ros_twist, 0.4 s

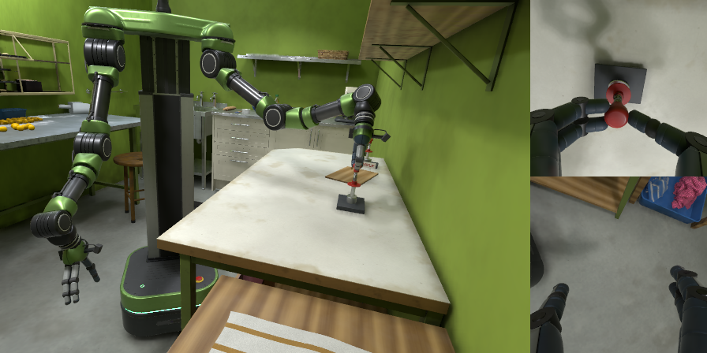R 564 -246 585, 29 20 -94, 95 -21 24, 126, tips 0 -75 146, 12 74 147, -12 74 147. L 642 613 984, -1 1 -100, 84 -54 -1, 19, tips 0 18 128, 12 -19 130, -12 -18 130. Base. Camera 1463 40 1236, -91 28 -30, 28 96 7

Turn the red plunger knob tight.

right_twist: {linear: {x: 0.000, y: 0.000, z: 0.000}, angular: {x: 0.00, y: 0.00, z: 0.00}}
right_gripper: {position: 0.126}
right_thumb: {thumb_x: 0.000, thumb_y: 0.000, thumb_z: 0.000}
right_index: {index_x: 0.000, index_y: 0.000, index_z: 0.000}
right_middle: {middle_x: 0.000, middle_y: 0.000, middle_z: 0.000}
left_twist: {linear: {x: 0.001, y: 0.000, z: 0.001}, angular: {x: -0.01, y: 0.00, z: -0.39}}
left_gripper: {position: 0.024}
left_thumb: {thumb_x: 0.000, thumb_y: 0.016, thumb_z: 0.004}
left_index: {index_x: 0.000, index_y: -0.015, index_z: 0.003}
left_middle: {middle_x: 0.000, middle_y: -0.014, middle_z: 0.003}
cmd_vel: {linear: {x: 0.000, y: 0.000}, angular: {z: 0.000}}
